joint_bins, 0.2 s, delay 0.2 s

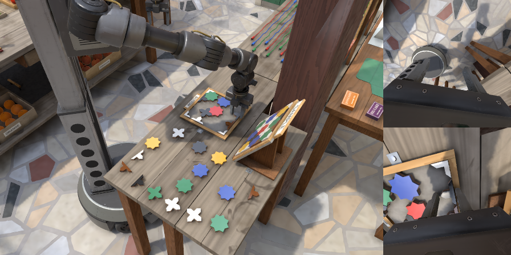R joints 67 6 -113 41 -57 3 -93, 586 -177 827, -1 0 -100, 70 -72 0, 40. L joints 79 64 -111 131 -69 -23 45, 319 379 983, 0 0 -100, 95 -30 0, 80. Torso joints 914. Base. Camera 192 -1136 1879, 13 65 -75, 98 -19 0

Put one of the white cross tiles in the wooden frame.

134 144 134 168 123 112 140 92 128 128 128 128 128 128 128 185 128 128 128 128
